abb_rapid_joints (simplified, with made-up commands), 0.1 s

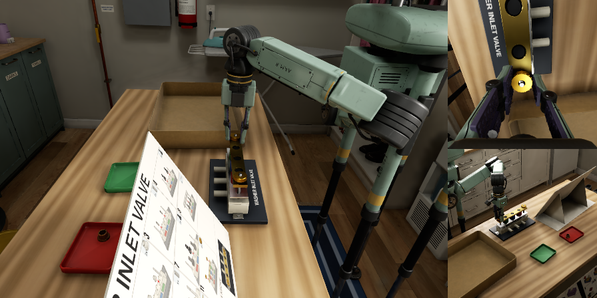R joints -85 108 64 117 62 103 56, 575 139 1003, 0 0 -100, 100 -10 0, 27. Torso joints 609. Base. Camera 638 844 1383, -4 -85 -52, -100 2 4
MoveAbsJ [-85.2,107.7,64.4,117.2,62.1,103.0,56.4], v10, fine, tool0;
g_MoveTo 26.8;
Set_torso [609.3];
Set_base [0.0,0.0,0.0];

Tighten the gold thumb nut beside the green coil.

MoveAbsJ [-84.8,107.3,64.3,117.4,62.5,103.6,67.4], v20, fine, tool0;
g_MoveTo 16.8;
Set_torso [610.5];
